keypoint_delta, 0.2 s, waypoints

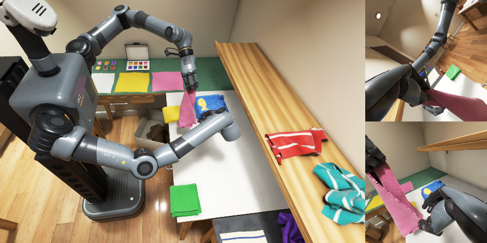R 133 677 583, -68 64 35, 53 11 84, 26, tips 17 25 123, 25 68 124, 6 68 125, -14 68 121. L 62 530 648, 30 93 -23, -1 25 97, 0, tips 13 -40 123, 24 -48 124, 6 -51 125, -13 -48 121. Base. Camera 1721, 4 77 64, 100 -5 0

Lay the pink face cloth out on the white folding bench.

R487512505498499496503500504t500500500i500500500m500500500r500500500 L499499499501501500501501500t509462479i498522488m500513493r500499500 B500500500
